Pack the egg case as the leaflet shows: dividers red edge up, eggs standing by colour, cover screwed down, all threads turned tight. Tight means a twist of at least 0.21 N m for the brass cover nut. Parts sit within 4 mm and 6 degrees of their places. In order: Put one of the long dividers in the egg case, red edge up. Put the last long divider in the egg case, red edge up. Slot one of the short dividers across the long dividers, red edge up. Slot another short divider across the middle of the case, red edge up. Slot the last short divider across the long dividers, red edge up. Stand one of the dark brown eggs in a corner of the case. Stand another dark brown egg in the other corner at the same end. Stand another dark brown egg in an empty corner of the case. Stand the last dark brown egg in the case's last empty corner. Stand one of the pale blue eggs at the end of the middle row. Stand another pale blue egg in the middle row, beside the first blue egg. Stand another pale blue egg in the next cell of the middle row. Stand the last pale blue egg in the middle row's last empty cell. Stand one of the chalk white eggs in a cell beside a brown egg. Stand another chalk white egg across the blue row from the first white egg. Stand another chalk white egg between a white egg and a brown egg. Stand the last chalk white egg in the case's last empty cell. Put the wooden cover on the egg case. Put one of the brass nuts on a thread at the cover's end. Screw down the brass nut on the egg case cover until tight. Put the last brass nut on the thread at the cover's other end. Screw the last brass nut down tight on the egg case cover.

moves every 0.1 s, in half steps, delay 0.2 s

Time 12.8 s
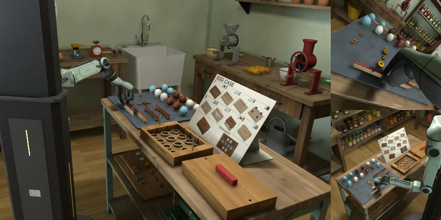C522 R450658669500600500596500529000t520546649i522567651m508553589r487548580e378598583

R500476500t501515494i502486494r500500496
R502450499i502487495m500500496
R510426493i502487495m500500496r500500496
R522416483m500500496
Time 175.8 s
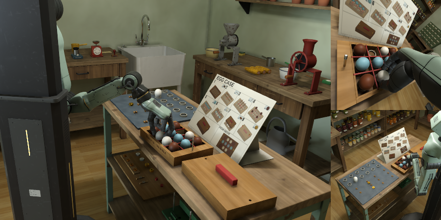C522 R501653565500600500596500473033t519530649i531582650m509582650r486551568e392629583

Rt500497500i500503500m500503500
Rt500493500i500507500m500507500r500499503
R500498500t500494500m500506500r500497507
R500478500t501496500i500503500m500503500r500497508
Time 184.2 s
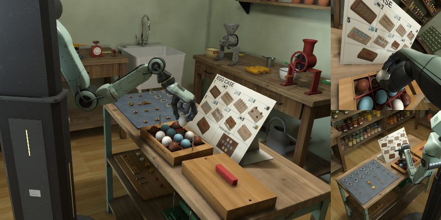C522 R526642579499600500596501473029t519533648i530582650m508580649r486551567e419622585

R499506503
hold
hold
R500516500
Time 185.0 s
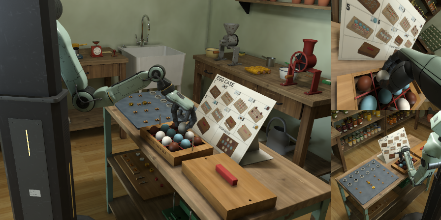C522 R526650579499600500596500473029t519533648i530582649m508580649r486551567e415623585

R500512500t500499500i500501500m500501500r500499500
Rr500499500
R498502501i500501500m500502500
Rt500499500i500501500
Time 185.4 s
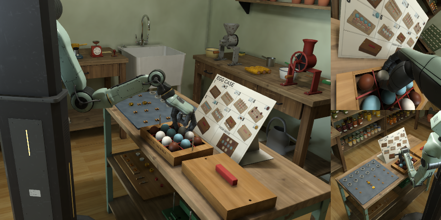C522 R526653579500600500596500473032t519531649i531583650m508581650r486551567e414624585

Rt500497500i500503500m500503500
Rt500492500i500507500m500506500r500499504
Rr500499506
Rt501496500i500506500r500497508
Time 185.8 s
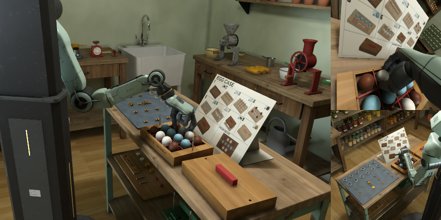C522 R526653579500600500596500473039t519528649i531586650m508585650r486550568e414624585

Ri500504500r500499507
R500488500i500501500r500499506
R500470500
R500448500i500498500r500500502
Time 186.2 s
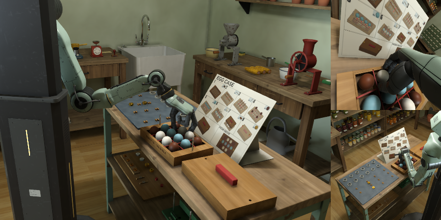C522 R526652579500600500596500473047t520524649i531592650m508588650r486548577e414624585

R500432500i500498500
R500428500i500497500r500500501
R500438500i500498500
R500456500
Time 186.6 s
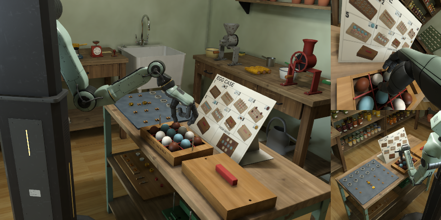C522 R526637579500600500596500473046t520524649i531589650m508588650r486548579e419622585

R500480500
hold
hold
B497500500
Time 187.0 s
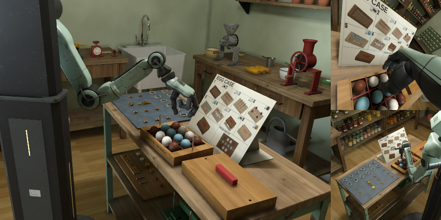C522 R526633579500600500596500473046t520524649i531588650m508588650r486548580e422620585

B489500500
B478500500
B467500501
R500500492502500499500 B457500502
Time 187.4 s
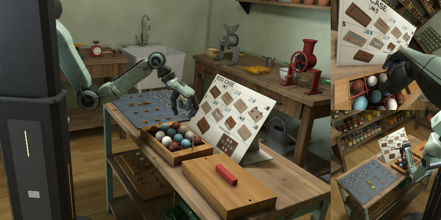C522 R525633573500600499596500472046t520524649i531588650m508588650r486548580e422620580

B450500502
B446500502
B445500501
B446500501
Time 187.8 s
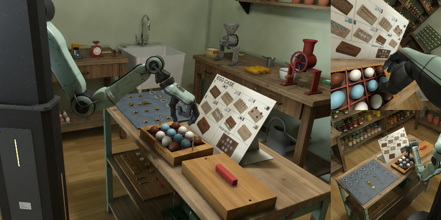C522 R523633553500600500596500473046t520524649i531588650m508588650r486548580e420620559

B449500501
B455500500
B464500500
B474500500
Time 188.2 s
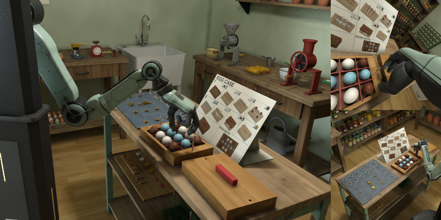C522 R521633530500600500596500473046t520524649i531588650m508588650r486548580e418621536

B486500500
hold
hold
hold
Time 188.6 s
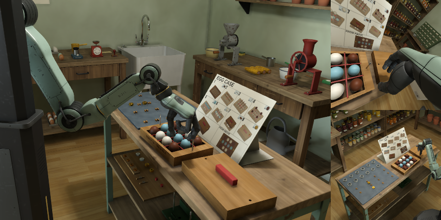C522 R521633524500600500596500473046t520524649i531588650m508588650r486548580e417621529

hold
hold
R514502485500492500500t500503500i500498500m500497500 B500500500
R532506473500484500500t500505500i500496500m500495500
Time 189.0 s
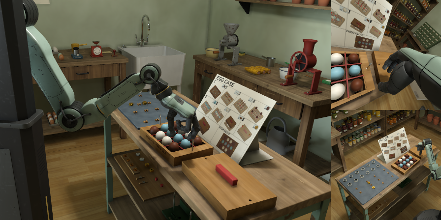C522 R521633524500600500596500473046t520524649i531588650m508588650r486548580e417621529

R550510457500476500500i500496500m500495500
R562512443500470500500t500504500i500496500m500496500
R566510437502468499500t500501500i500501500m500499500
R566510437501466497500t500505499i500498500m500497499r500500499
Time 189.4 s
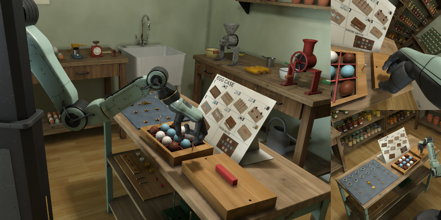C522 R531635515499600500600501490036t520529649i531584650m508583650r486548580e425616524

R565512440499466498500t500501500m500499500r500501500
R563512441499468498500t500504500m500498500r500500499
R559510446501470497500t500499500m500501500r500500501
R552508450501474497500i500499500m500501500
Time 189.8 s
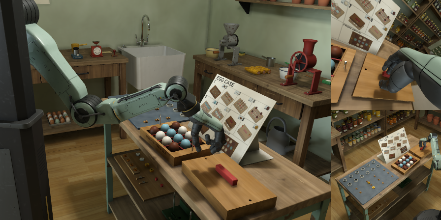C522 R547638500499600500598501519031t520532648i531582650m508581650r486548579e438606513

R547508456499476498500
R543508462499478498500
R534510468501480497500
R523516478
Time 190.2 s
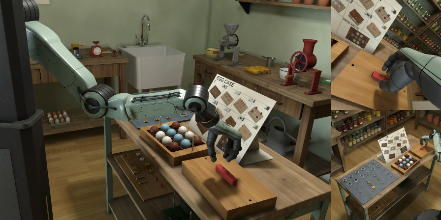C522 R556640492498600500594501535032t520531648i531582650m508582650r486548580e450592504

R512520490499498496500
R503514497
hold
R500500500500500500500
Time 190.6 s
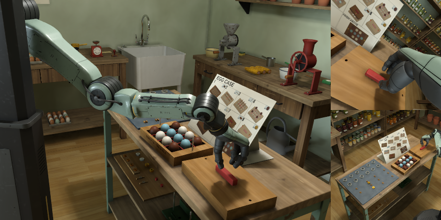C522 R560644489500600500592500539032t520530648i531581650m508582650r486548580e453587502

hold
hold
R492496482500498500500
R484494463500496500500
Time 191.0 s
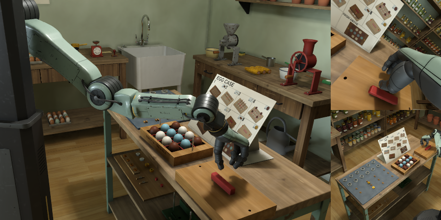C522 R560644489500600500592500540032t520530648i531581650m508582650r486548580e453587502

R481494453500494500500
R481496452500494500500
R486502460500496500500
R491508478500496500500
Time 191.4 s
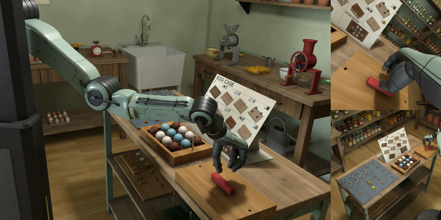C522 R556643478500600500590500543032t520530648i531581650m508582650r486548580e452585496

R495506491
hold
hold
R496518499
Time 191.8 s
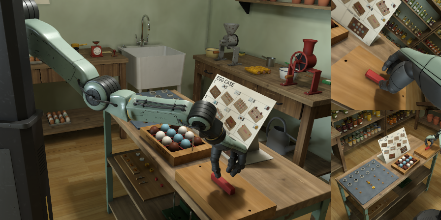C522 R555644476500600500589500545032t520530648i531581650m508582650r486548580e452584494

R496536499
R496540499
R498532501i500499500m500499500
R498522501t500503500i500496500m500496500
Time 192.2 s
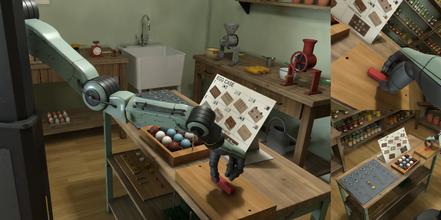C522 R554650476500600500589500545032t520530648i531581650m508582650r486548580e452584494

R500510500
Rt500503500i500496500m500496500
Rt500503500
hold
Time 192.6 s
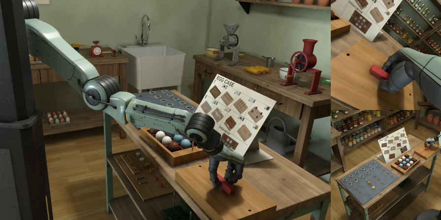C522 R554653476500600500589500545025t520533648i531577650m508578650r486548580e452584494

Rt500505499i500498499m500497499r500500499
Rt501512497i499494499m500494498r500500496
Rt502520494i499490497m500490496
Rt502526491i498487496m499487495r500500496
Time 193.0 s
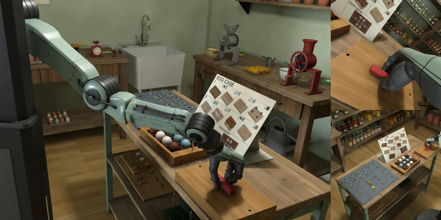C522 R554653476500600500589500545019t520538648i531576649m508576649r486548579e452584494

R500496500r500500497
R500492500t502526490i498485495m499486494r500500497
R500472500t503526490m500485494r500500497
R500448500r500501497
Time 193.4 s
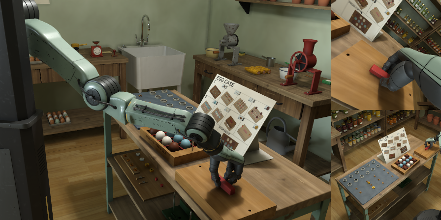C522 R554653476500600500589500545016t520539647i530575649m508575649r487548574e452584494

R500420500i498485495r500501497
R496400501
R492392509r500501497
R486402521
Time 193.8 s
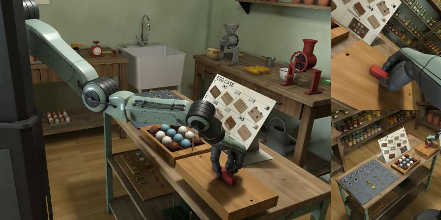C522 R554637476500600500589500545016t520539648i531574649m509574649r486549571e451586495

R472436544501498502500
R459470563r500502499
R453490578501498502500
R451492586
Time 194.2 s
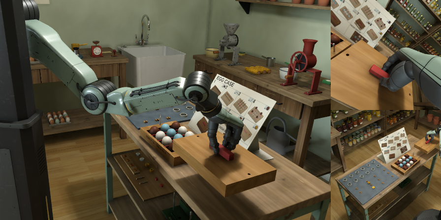C522 R548624485500600500589500545016t520539648i531574649m509574649r486551568e448592499

R452496595
R458498599501498502500
R460498600
R463498602503498501500
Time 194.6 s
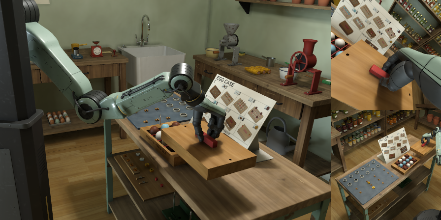C522 R538623505500600499589500546016t520539648i531574649m509574649r486552568e440604510

R462498600
R464496599500496500500
R464498601
R464498601
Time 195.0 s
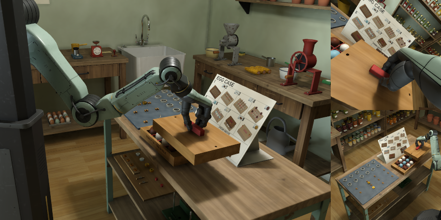C522 R529623530501600499588500547016t520539648i531574649m509574649r486552568e433611521

R464496601
R466496601503498501500
R466500599
R467502596
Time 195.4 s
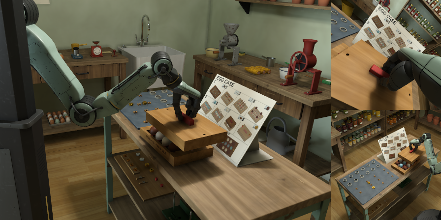C522 R523623550500600500588500548016t520539648i531574649m509574649r486552568e428615531

R473518575500498500500
R485542540
R493552513
R499540503
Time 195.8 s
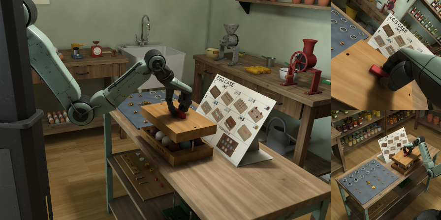C522 R517629566500600499587500549016t520539648i531574649m509574649r486552568e422618537

R499524498
hold
hold
R498496501
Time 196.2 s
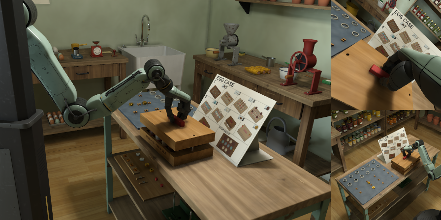C522 R517635566500600500587500549016t520539648i531574649m509574649r486552568e419620536

hold
hold
R499502498
R499506498499502498500
R497506499
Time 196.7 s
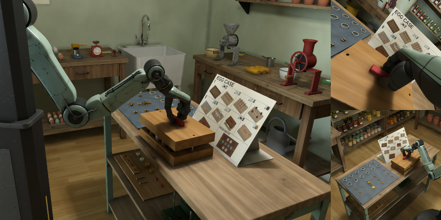C522 R517635566500600500587500549016t520539648i531574649m509574649r486552568e419620536

R498504501500500500500
R500502500
R500502500
R499504498
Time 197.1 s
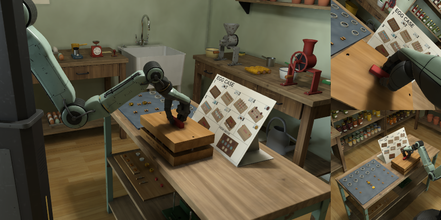C522 R517637566500600500588500548016t520539648i531574649m509574649r486552568e417620536

R497504499
R498500501
hold
hold
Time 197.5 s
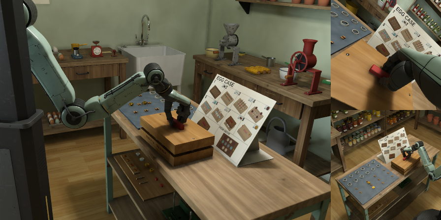C522 R517639566500600500588500548016t520539648i531574649m509574649r486552568e417621536

hold
R500500500
R500504500499500498500
R500504500
R500502500
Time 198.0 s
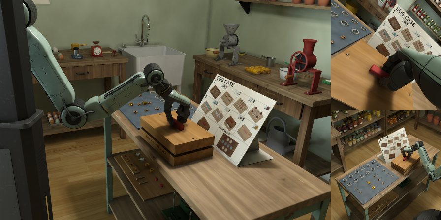C522 R517640566500600500588500548016t520539648i531574649m509574649r486552568e416621536

R499502498
R497506499t502521493i498489497m499489495
R497508499t501507498i499496499m499496499
R498506501t500499500i500500499m500501500
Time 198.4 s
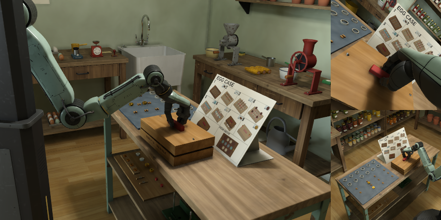C522 R517641566501600499588499548016t520539648i531574649m509574649r486552568e416621536

Ri500501500
hold
Rt500500499i500501500m500501500
Rt500498500i500503500m500503500
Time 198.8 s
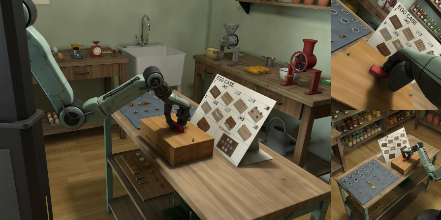C522 R517642566501600500588499548021t520536648i531576650m509576650r486552568e415621536

Rt500495500i500506500m500506500r500498503
R499502498t500494501i500505500r500499506
Rt499496501r500499506
R500496500r500499507
R500480500m499500500r500498505e501482502
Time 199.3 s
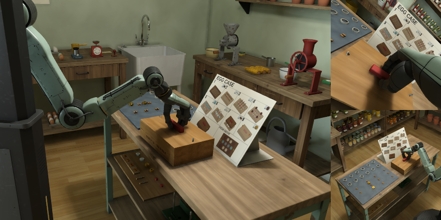C522 R517642566501600499588499548032t520531648i531581650m509582650r486551573e415621536

R500464500r500498505e500464500
R500452500e503456501
R498450501e504458501
R500454500e503460501
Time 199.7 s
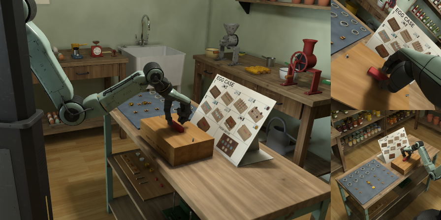C522 R517635566501600499588499548032t519531649i531582650m508582650r487548579e416615536

R500460500e500460500
R500462500e500460500
R500470500e496462501
R500484500e496472499
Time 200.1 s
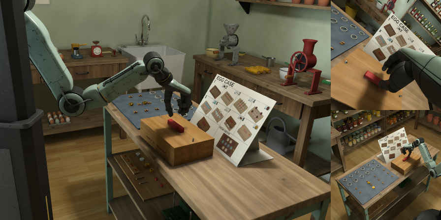C522 R517625566501600499588499548032t519531649i531582650m508582650r487548580e416606536

hold
hold
hold
hold
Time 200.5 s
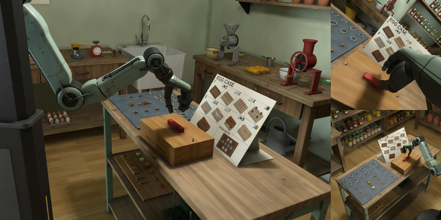C522 R517624566501600499588499548032t519531649i531582650m508582650r487548580e415602536

R492500521500498500500t500499500i500501500m500501500
R483502545500496500500
R476506570500492500500
R470506587500490500500
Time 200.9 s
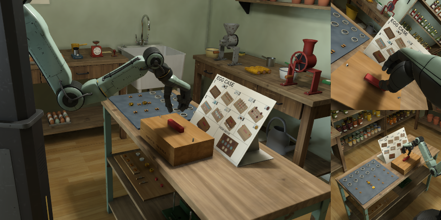C522 R515624573501600499586499550034t519530649i531582650m508583650r487548580e414603538

R468506594500490500500
R469506596500490500500
R469506596501488502500
R469506596503488501500
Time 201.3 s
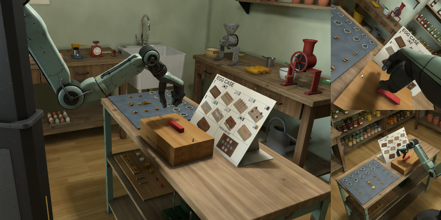C522 R509625591501600499583500556034t519530649i531582650m508583650r487548580e412603544

R467508596502488499500
R467508594502490499500
R467506596502490499500
R467506596500488500500
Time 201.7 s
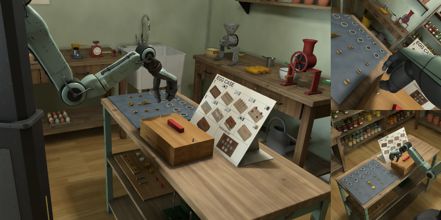C522 R502627612501600499578500563034t519530649i531582650m508583650r487548580e412602551

R469506596500488500500
R469508596503488501500
R467506596503490501500
R467506594502490499500
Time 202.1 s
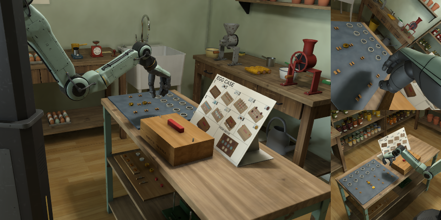C522 R495629634500600499572501570034t519530649i531582650m508583650r487548580e413599560

R467506594502488499500
R467506596502488499500
R469506596502490499500
R469508596502488499500
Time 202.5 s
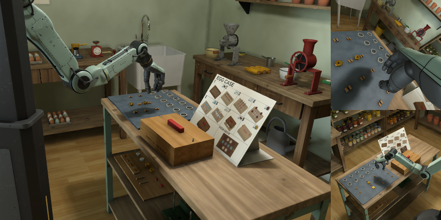C522 R487630655500600499565501576034t519530649i531582650m508583650r487548580e414595570

R468512594502486499500
R469522589503484501500
R474542579503488501500
R480558565
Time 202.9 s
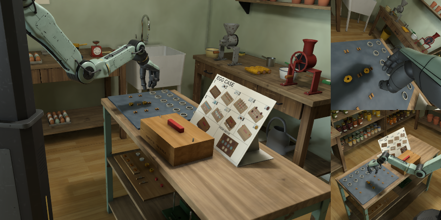C522 R480634676499600499557501582034t519530649i531582650m508583650r487548580e415587582

R486564542
R494562521
R498550507
R502532499
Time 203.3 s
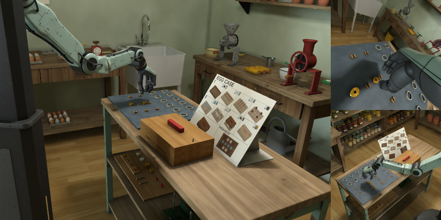C522 R477647687499600499555502583034t519530649i531583650m508583650r487548580e416582589

R501518497
hold
hold
hold
